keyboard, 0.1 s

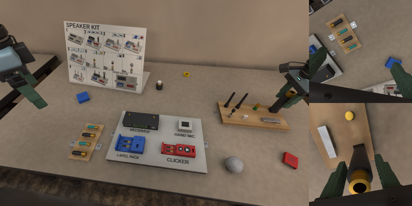R 524 393 363, 0 100 0, 13 0 99, 48. L -319 243 258, 0 100 -1, -66 1 75, 110. Base. Camera 483, 0 75 66, 100 0 0

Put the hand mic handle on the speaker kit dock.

R> x40
